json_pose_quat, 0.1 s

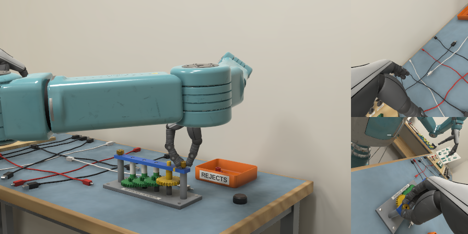R 533 -244 99, 0 -1 -100, -23 97 -1, 8, tips 14 35 124, 24 58 125, 6 58 125. L 459 292 206, 0 0 -100, -100 0 0, 96, tips 15 12 123, 21 -106 124, 4 -106 125. Base. Camera -269 -860 375, 77 61 -17, 62 -78 -1
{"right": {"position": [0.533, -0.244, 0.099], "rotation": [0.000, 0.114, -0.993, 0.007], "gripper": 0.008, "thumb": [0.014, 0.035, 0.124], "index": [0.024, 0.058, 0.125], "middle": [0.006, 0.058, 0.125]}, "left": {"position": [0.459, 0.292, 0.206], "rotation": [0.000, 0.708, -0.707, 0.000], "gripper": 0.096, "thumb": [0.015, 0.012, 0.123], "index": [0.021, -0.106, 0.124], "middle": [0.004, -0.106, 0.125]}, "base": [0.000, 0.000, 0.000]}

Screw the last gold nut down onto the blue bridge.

{"right": {"position": [0.533, -0.244, 0.100], "rotation": [-0.002, -0.134, -0.991, 0.004], "gripper": 0.000, "thumb": [0.017, 0.052, 0.118], "index": [0.022, 0.047, 0.122], "middle": [0.006, 0.049, 0.121]}, "left": {"position": [0.460, 0.292, 0.206]}}
